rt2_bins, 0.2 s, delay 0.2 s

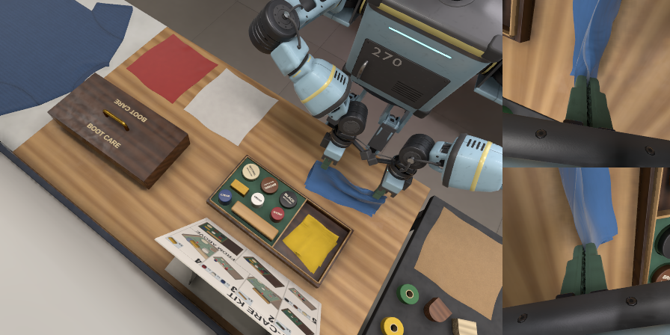R 411 -32 80, 22 2 -98, 97 8 22, 2. L 405 148 83, 22 3 -97, -97 -7 -23, 2. Base. Camera 926 -31 969, -37 -19 -91, -56 82 6

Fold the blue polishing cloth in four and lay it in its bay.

0 119 127 118 130 114 128 255 119 128 119 128 115 128 243 128 128 128
